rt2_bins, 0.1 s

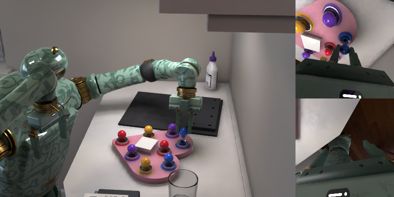R 369 -184 160, 0 0 -100, 0 -100 0, 110. L 653 184 88, 7 -29 -95, 98 22 1, 29. Base. Camera 1093 -946 808, -41 80 -44, 89 46 -1

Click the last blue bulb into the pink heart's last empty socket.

0 128 128 128 128 128 128 0 128 128 127 128 128 128 214 128 128 128
